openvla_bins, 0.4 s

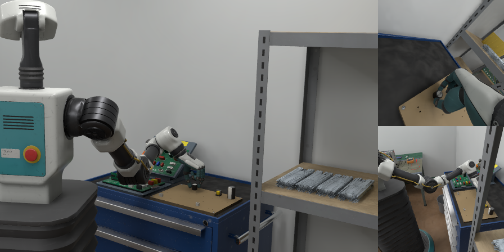R 24 236 1906, 1 98 17, 100 0 -8, 10, tips 15 28 125, 16 62 126, 6 44 74, -10 40 66, -21 39 60. Base. Camera 590, 3 -98 -18

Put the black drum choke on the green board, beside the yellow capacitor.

128 125 128 128 128 128 0 128 134 126 129 122 126 128 128 125 128 128 124 129 128 125 128 128 128
